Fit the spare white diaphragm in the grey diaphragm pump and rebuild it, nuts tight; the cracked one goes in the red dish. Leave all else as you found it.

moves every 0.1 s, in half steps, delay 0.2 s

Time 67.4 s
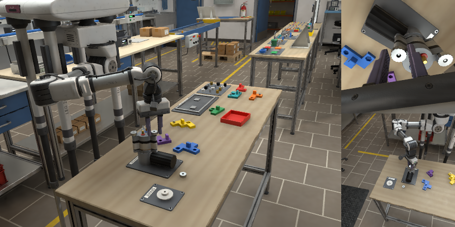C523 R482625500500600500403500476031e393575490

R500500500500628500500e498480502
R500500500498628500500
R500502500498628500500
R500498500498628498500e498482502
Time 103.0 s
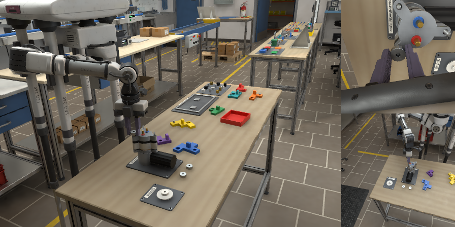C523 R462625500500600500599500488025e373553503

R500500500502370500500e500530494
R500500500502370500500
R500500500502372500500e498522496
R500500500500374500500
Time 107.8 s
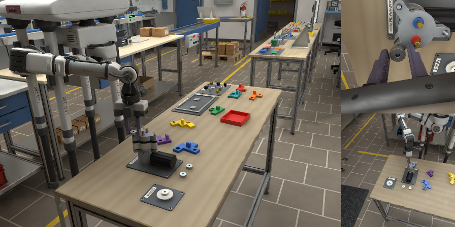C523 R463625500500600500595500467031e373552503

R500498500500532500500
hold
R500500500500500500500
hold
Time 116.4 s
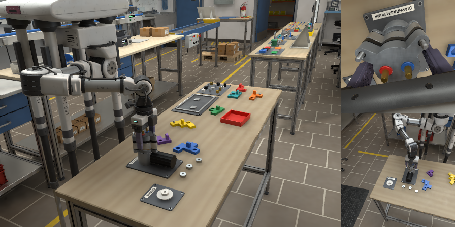C523 R473638504500600500545500589076e384570493

R500500500500500500460
R500500500500500500490
R500500500500500500490
R500500500500500500490
hold
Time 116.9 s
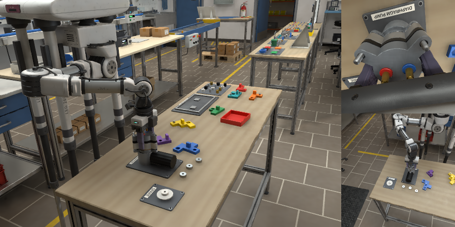C523 R473639504500600500545500589058e384570493

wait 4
R500478500
R500458500
R500444500
R500440500
R500438500e498468506
R500438500e498464508
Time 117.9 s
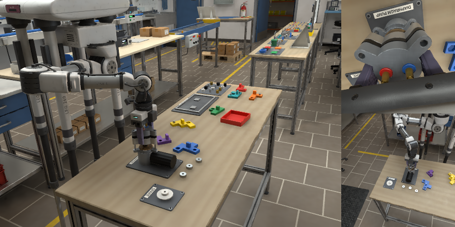C523 R473632504500600500545500589058e383567494

R498436498e498468508
R496434490e494472508
R483442466e484480512
R471460440e472492516
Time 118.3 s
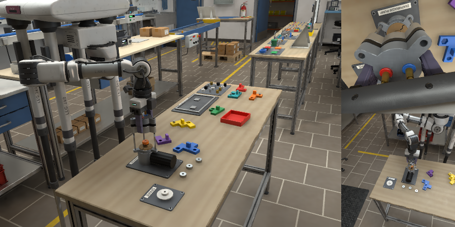C523 R473619504500600500545500589058e383561495

R459494413e464514517
R452530399e464530515
R454568403e468544511
R461594417500500500500e476550506
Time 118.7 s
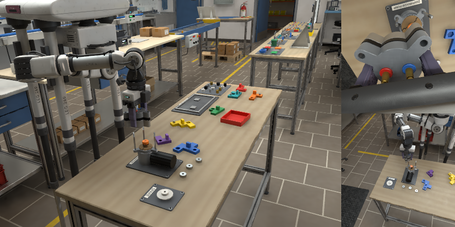C523 R468612493500600500545500589058e377559498

R469614436e486556502
R477622452e490562500
R488620472e498562496
R494608484
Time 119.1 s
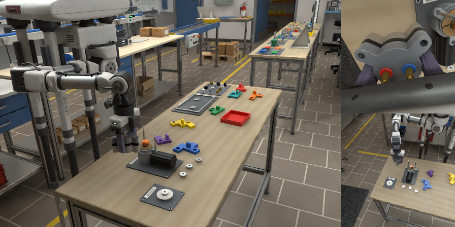C523 R460629475500600500545500589058e372569500

R498584494
R500556500
R500536502
R500526502500500500518
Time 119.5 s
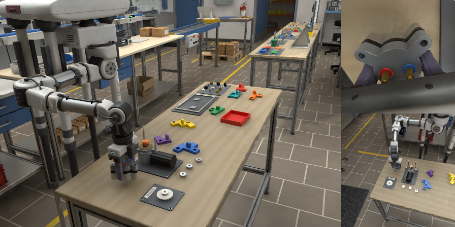C523 R458651471500600500545500589058e372581499

R500514500
hold
hold
hold
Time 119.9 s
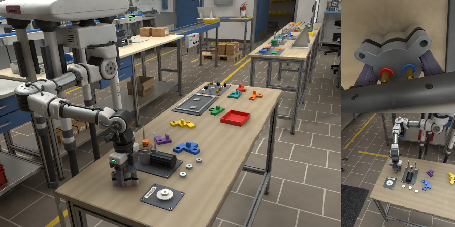C523 R458657471500600500545500589058e373585499

hold
hold
hold
R500482500e502484498
R500460500e500470498
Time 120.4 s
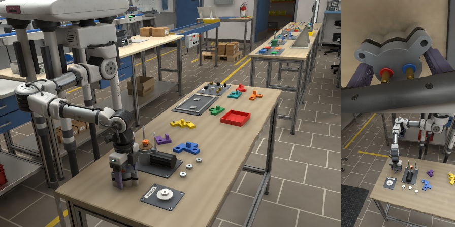C523 R458657471500600500545500589076e373585499

R500434500
R500416500500504500460
R502400504500518500460
R504396512500538500460e502442502
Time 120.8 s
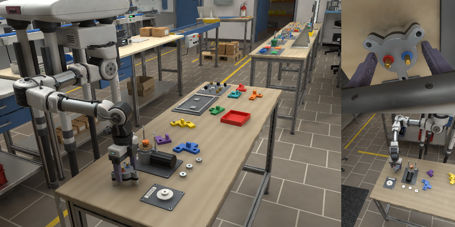C523 R458645471500600500546500589076e372578500

R512406530500564502500e506442500
R521422548500586502463e512448498
R529444562500596500500e512458498
R529458566500598500500e516458498
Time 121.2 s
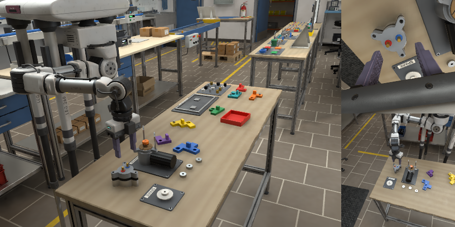C523 R459628475500600500572500570049e372569500

R531468570500598500500e518458498
R533474571498598500500e524458496
R533482573498594500500e524458496
R533490571500584498500e528462496
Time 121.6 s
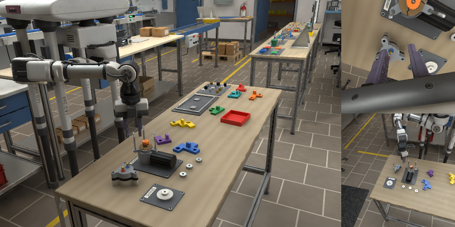C523 R465619489500600500600500509033e375560499

R527500560500564498500
R521508546500544500500
R510508524500524500500
hold
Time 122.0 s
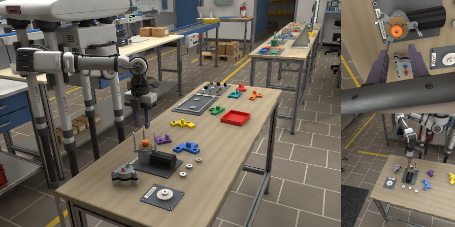C523 R471618503500600500590500457033e381553498

R500500500
hold
R500502500
R500518500
R500538500
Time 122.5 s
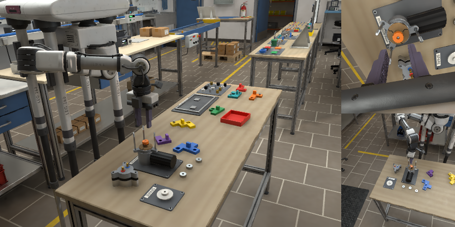C523 R472619505500600500587500451033e382552498

R500554500
R500560500e504524490
R500556500e504520492
R500544500
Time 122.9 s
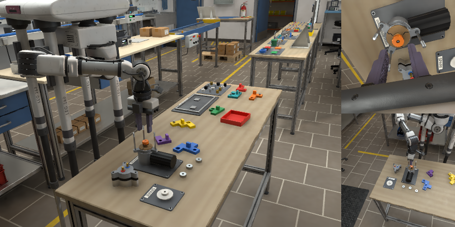C523 R472625505500600500587500451033e383555497

R500536500
R502528502
R500518502
R500506500
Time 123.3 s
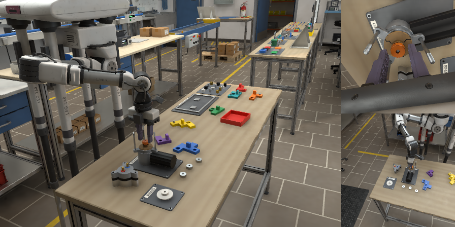C523 R472636505500600500587500451033e384560495

hold
R500500500500500500467
R500500500
hold
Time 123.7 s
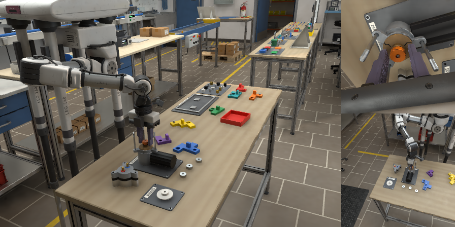C523 R472637505500600500587500451033e384560495

hold
hold
hold
R500498498502452500500
R500498498502404500500e498506500
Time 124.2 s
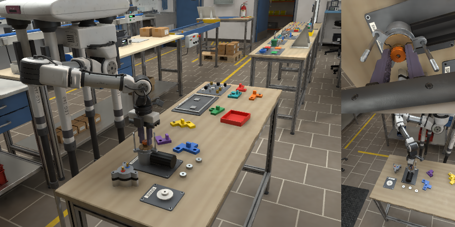C523 R472637505500600500587500451024e384560495

R500498498502380500500
R502498498502378500500
R502498498502376500500e500508498
R502498498500376500500
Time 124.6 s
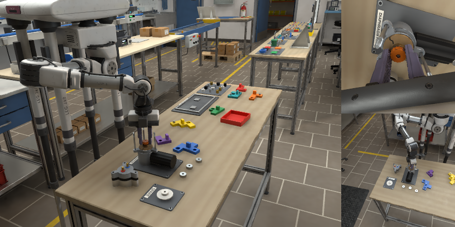C523 R472637505500600500599500511024e384562495

R502498498500376500500
R502498498502376500500e500510498
R502498498502376500500
R504498500502376500500e500504498
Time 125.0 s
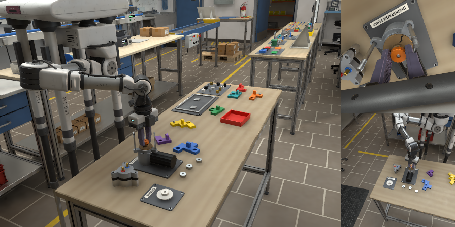C523 R472637505499600500547500588024e383565494

R504498500502376500500
R504498500502376500500
R504498500502376500500e500506500
R504498500502376500500
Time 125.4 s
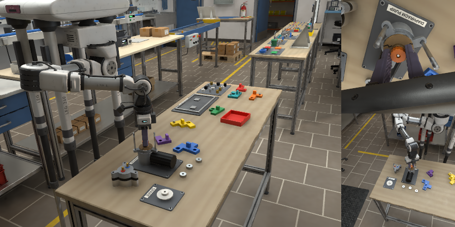C523 R472637504499600499474501596024e383566494

R504498502504376500500e500502500
R502498502504376502500
R502498502502376502500
R502498502502376502500e502508498
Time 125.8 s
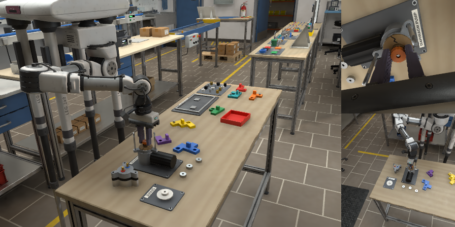C523 R472637504500600499406500533024e383567494

R502498502502378502500
R502498502502378502500e502502498
R500498502502376502500
R500498502502376502500e502504498
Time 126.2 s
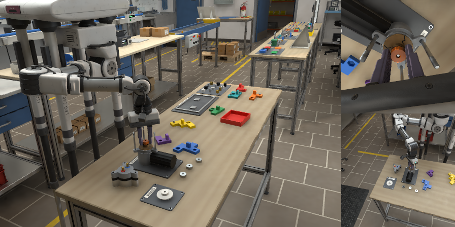C523 R472637504501600499408500460024e382569494

R500498502502378502500
R500500502502386502510e502502498
R500500502500424500507
R500500502500468500500
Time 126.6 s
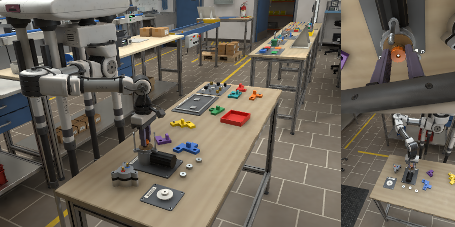C523 R472637504501600500470500404024e382570494

hold
R500500500502508502500
R500500498500550500500e502496500
R500500498500596500500
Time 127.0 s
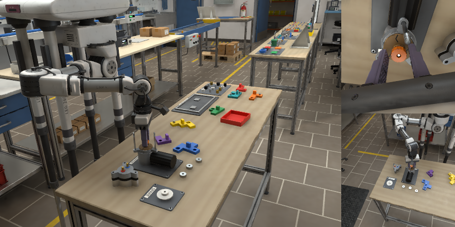C523 R472637505501600500493500400034e382570494

R498498500498624500500e500492502
R500500500498628500500
R500500500498628500500e502490500
R500498500500628498500
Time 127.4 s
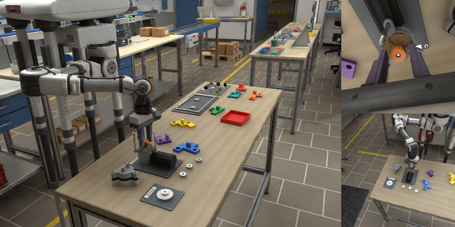C523 R472637504500600499433500426031e383570494

R500500500500628500500e502488500
R500502502500628500500
R500500500498628500500
R500498500498628500500e502490500
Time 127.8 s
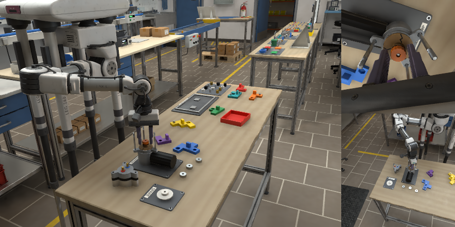C523 R472637504500600500400500506031e383568494

R500500500498628500500
R500500500500628500500e502488500
R500502500500628500500
R500500500498628500500e500488500
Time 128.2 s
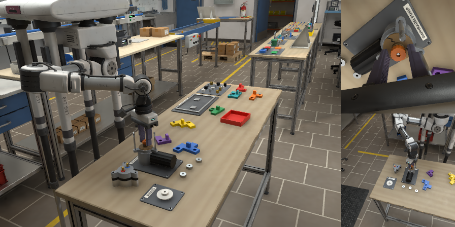C523 R472637505500600499442500582031e383566494

R500500500498628500500
R500500500498628500500e500492500
R500500500500628498500e500492502
R500500500500628498500
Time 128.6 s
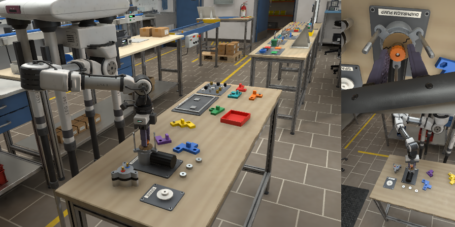C523 R472637505499600500528500596031e384565494

R500500500500628500500e500488502
R500500500498628500500
R500500500498628500500e502486502
R500498500498628500500
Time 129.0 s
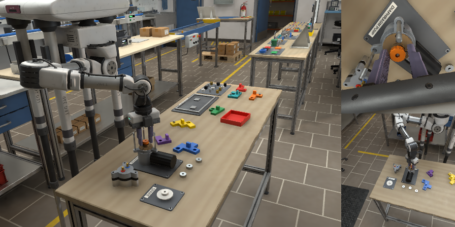C523 R472637505500600500596500527031e384562494

R500500500500628500500e500486502
R500500500500620498489
R500500500500578498500
R500500500500532500500
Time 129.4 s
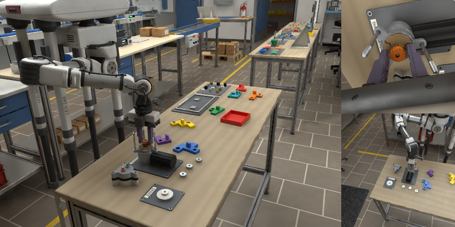C523 R472637505500600501587500451031e384561494

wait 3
R500500500500500500495
hold
hold
R500500500500450500500e502498500
R500500500500400500500
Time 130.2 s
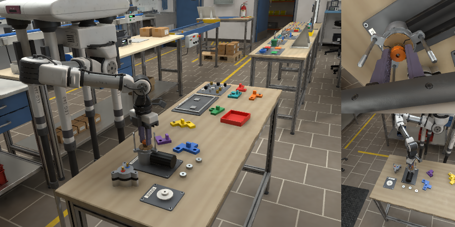C523 R472637505500600501573500432024e384560495

R500500500500374500500
R500500500500374500500e500514498
R502500500502372502500
R502500500502372502500e502510496
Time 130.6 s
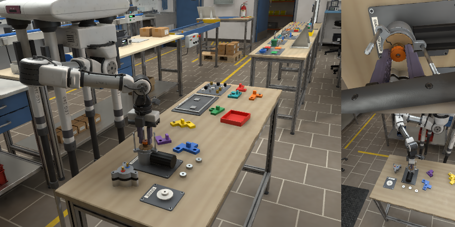C523 R472637505500600500598500480024e384562495

R502500500502372500500e502510498
R502500500500372500500
R502500500500372500500e500510498
R502500500502372500500
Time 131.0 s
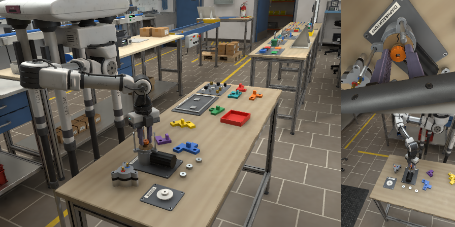C523 R472637505500600500577500564024e384564494

R502500500502372500500e500506500
R502500500502372500500
R502500500502372500500e500504500
R502500500502372500500
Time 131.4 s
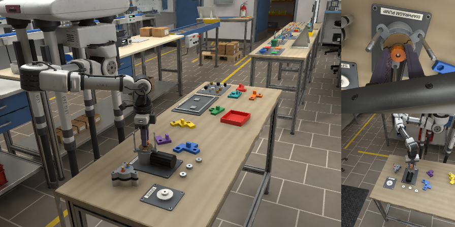C523 R472637504499600500498500600024e383566494

R502500500502372500500e500504500
R502500500502372500500
R502500502502372500500
R502500502502372500500e500506500
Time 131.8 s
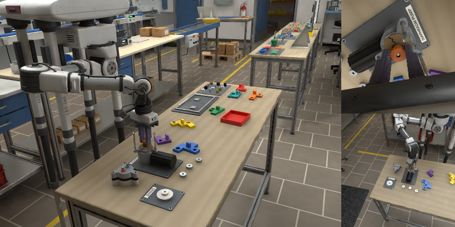C523 R472637504500600499421500561024e383567494

R502500502502372500500
R502500502502372502500e500502498
R502500500502372502500
R500500500502370500500e500504500
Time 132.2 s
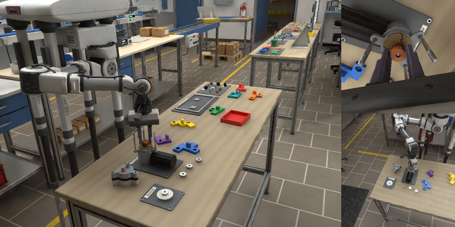C523 R472637504501600499406500465024e383569494

R500500500502372500500
R500500502500380500510
R502500502500422500507
R500500500502468500500
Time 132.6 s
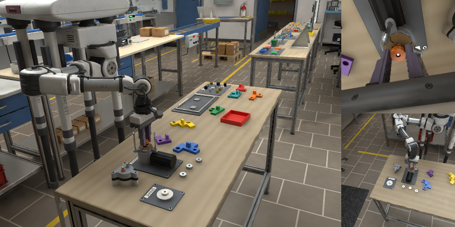C523 R472637504500600500459500409024e383570494

R500500500502494500500
R500500500500508500500e500494500
R500500500498550500500e502490500
R500500500498596500500
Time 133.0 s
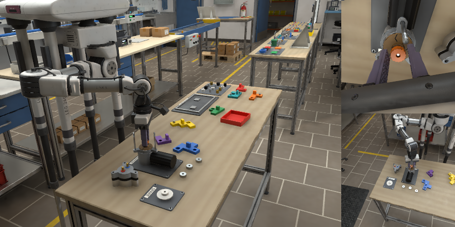C523 R472637504500600500492500400031e382571494

R500500500500622500500e500496500
R500500500500628500500
R500500500498628500500e502486500
R500500500498628500500
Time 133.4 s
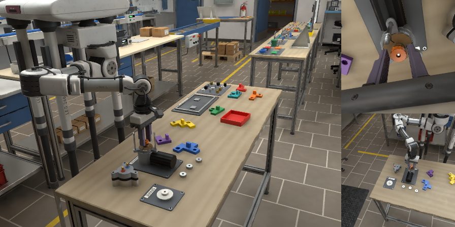C523 R472637505500600500442500419031e383570494

R500500500498628500500e502490500
R500500500500628498500
R500500500498628500500e502490500
R500500500498628500500
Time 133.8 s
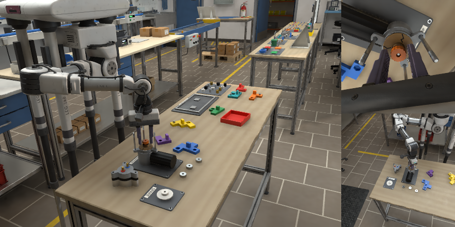C523 R472637504500600500400500495031e383568494

R500500500498628500500e504486500
R500500500500628498500
R500500500500628500500e502488500
R500500500500628500500
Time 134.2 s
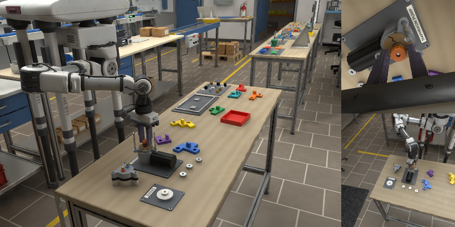C523 R472637504500600499434500575031e383567494

R500500500498628500500
R500500500498630500500e500492500
R500500500500628500500
R500500500500628500500e500484502
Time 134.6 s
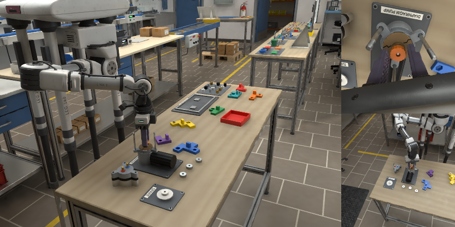C523 R472637504500600500518500598031e384565494

R500500500498628498500
R500500500498628500500
R500500500498628500500e500490500
R500500500500628500500e502484502
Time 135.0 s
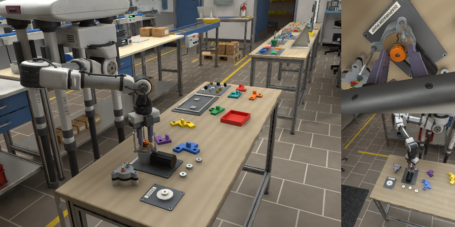C523 R472637505500600500588500547031e384563494

R500500500498628498500
R500500500498620498489e500486504
R500500500500578500500
R500500500500532500500
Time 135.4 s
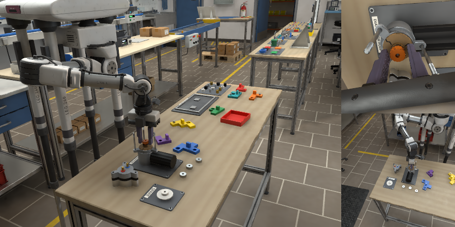C523 R472637505500600500592500460031e384561495

hold
hold
R500500500500500500500
hold
